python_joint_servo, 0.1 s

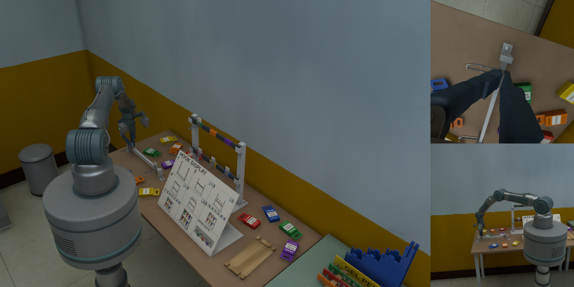R joints -32 78 57 0 44 142, 626 372 71, 0 0 -100, 94 -35 0, 3. Torso joints 349. Base. Camera -685 -928 1240, 73 41 -55, 50 -87 1
arm.servo_j([-0.558, 1.363, 0.996, 0.004, 0.775, 2.480])
arm.gripper.move(0.003)
torso.move(0.349)
base.move(0.000, 0.000, 0.000)

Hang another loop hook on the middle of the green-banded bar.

arm.servo_j([-0.557, 1.342, 1.019, 0.011, 0.768, 2.473])
arm.gripper.move(0.000)
